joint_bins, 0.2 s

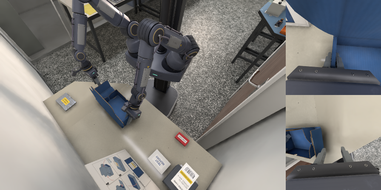R joints 19 32 1 108 0 35 -6, 440 -253 80, 8 33 -94, -22 -91 -34, 50. L joints -37 63 -31 105 -11 -11 17, 555 64 21, 55 -9 -83, -25 -97 -6, 12. Torso joints 516. Base. Camera 767 327 839, -45 -29 -85, -51 86 -3

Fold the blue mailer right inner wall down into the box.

127 142 128 123 129 120 130 109 128 128 128 128 128 128 128 23 128 128 128 128
